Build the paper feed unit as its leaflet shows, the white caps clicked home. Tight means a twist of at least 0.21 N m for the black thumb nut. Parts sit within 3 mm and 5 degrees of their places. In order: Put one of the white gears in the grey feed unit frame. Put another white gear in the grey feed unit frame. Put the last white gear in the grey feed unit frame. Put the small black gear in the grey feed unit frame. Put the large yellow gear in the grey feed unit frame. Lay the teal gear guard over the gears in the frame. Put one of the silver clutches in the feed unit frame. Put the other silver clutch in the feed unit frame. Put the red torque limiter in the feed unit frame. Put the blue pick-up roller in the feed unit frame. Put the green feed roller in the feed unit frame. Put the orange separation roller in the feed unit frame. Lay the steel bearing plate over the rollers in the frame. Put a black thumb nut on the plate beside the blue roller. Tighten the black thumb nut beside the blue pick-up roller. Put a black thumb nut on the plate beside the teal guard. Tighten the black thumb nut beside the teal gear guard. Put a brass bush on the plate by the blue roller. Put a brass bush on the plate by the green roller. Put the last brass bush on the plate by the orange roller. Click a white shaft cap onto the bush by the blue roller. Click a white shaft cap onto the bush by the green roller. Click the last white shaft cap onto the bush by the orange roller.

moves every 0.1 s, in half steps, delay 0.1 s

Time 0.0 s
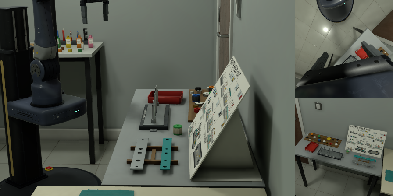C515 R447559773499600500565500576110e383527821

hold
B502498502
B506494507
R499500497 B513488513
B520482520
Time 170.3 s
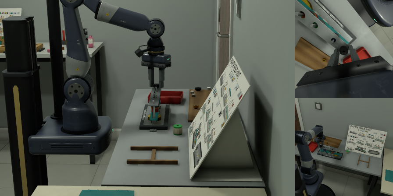C515 R509619722499600500413500549034e431527726

R501500498500388500500
R499500497500390500500
R498498499500392500500
R498498499500392500500
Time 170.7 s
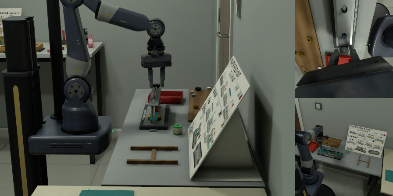C515 R509619721499600500405499469034e432527726

R500500500500390500500
R500500500500390500500
R500500500500408500500
R500500500500450500500
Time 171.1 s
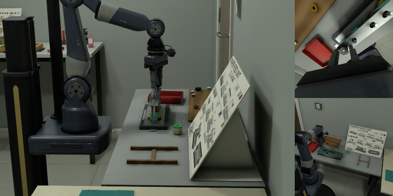C515 R509619722499600500456500410034e431527726

hold
hold
R499500497500500500466
hold
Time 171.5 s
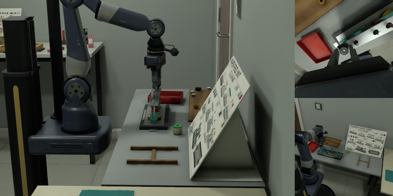C515 R509619722499600500469500405034e432527726

hold
hold
R500498500500504500500
R500498500500538500500
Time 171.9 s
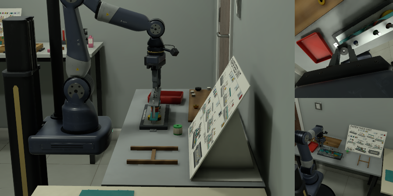C515 R509619721499600500469500405027e432527726

R500498500500580500500
R500498500500602500500
R500498500498610499500
R500498500498610499500
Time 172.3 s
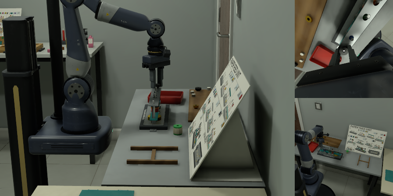C515 R509619721499600500421499439027e432527726

R500498500500608500500
R500500500501610498500
R500500500501610498500
R500500500501608498500
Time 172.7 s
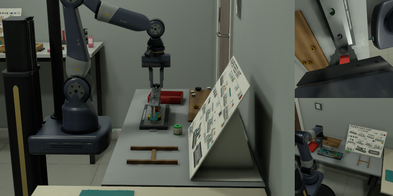C515 R509619721499600499401499517027e431527726

R500498500501610498500
R500498500500610500500
R500500500500610500500
R500500500499608497500
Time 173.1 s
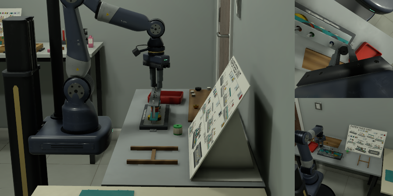C515 R509619721499600499445500583027e432527726

R500500500499610497500
R500500500500610500500
R501498498500610500500
R501498498500612500500
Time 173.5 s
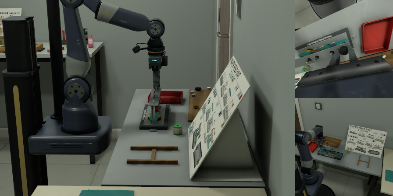C515 R509619722499600500524501597027e432527726

R501498498499610497500
R501500498499610497500
R501500498500610500500
R501500498500610500500
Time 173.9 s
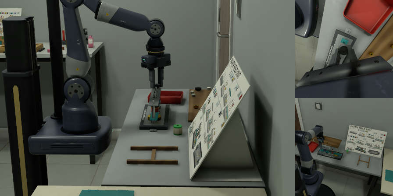C515 R509619722499600499588501548027e431527726

R501498498501610498500
R501498498499608497500
R501500498498610499500
R501500498498610499500
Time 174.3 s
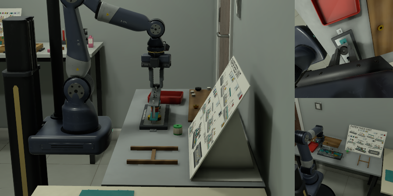C515 R509619722499600500595501469027e432527726

R501500498499610497500
R500500500499612497500
R498500499498606499500
R498498499500572500500
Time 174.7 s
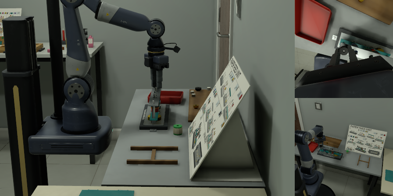C515 R509619722499600500542500409027e432527726

R498498499500528500500
hold
hold
R500498500500500500510
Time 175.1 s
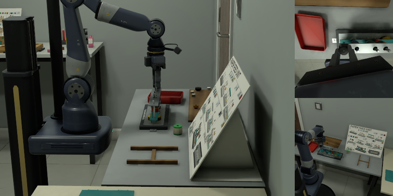C515 R509619722499600500521500402027e432527726

R500498500500500500507
hold
R498500499
R498500499500498500500
R499500497500464500500
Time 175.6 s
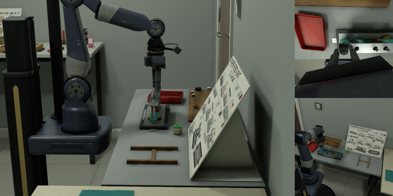C515 R509619722499600500521500402034e432527726

R501500498500420500500
R500500500500396500500
R500500500500390500500
R498500499500390500500
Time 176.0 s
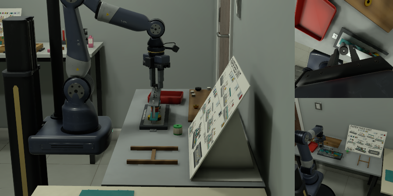C515 R509619722499600499572500430034e432527726

R498500499500390500500
R500500500500388500500
R500498500499390502500
R500498500499392502500
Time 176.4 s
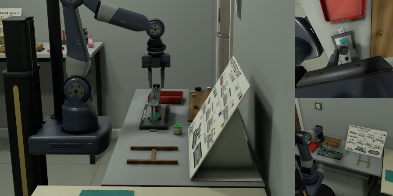C515 R509619722500600499600501506034e431527726

R499500497500390500500
R499500497502390501500
R500500500501392503500
R500500500500390500500
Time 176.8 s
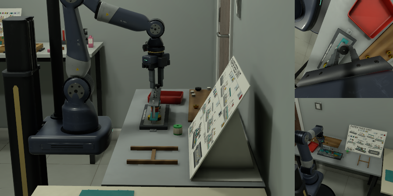C515 R509619721499600500564501577034e431527726

R500500500500390500500
R498498499500392500500
R500500500500390500500
R498500499500390500500
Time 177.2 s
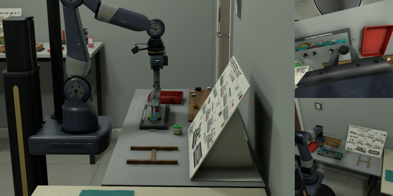C515 R509619722499600500487500599034e431527726

R498500499499390502500
R501500498499392502500
R501500498500392500500
R500498500500390500500
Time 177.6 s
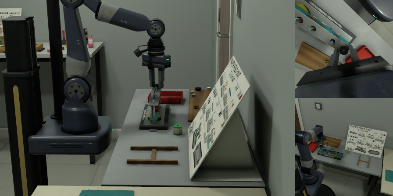C515 R509619721499600499418499558034e432527726

R498498499500392500500
R500500500500390500500
R500500500500390500500
R498500499500392500500
